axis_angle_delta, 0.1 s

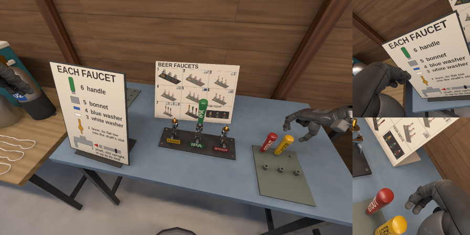R 355 -519 164, 0 1 -100, 97 25 0, 43, tips 15 18 125, 24 76 126, 6 76 125, -10 41 66, -21 39 60. L 340 268 424, 0 0 -100, -100 0 0, 96, tips 15 12 123, 21 -106 124, 4 -106 125, -13 -107 122, -28 -104 102. Base. Head -9 45. Camera 70 -14 619, 69 -11 -71, -16 -99 0

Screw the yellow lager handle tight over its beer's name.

right position: 0.1 0.2 0.0; thumb: 0.0 0.1 0.0; index: 0.0 0.0 0.0; middle: 0.0 -0.1 0.0; ring: 0.0 0.0 0.0; little: 0.0 0.0 0.0
left position: 0.0 0.0 0.0; rotation: -0.71 0.71 -0.05 0.1
base: 0.0 0.0 0.0
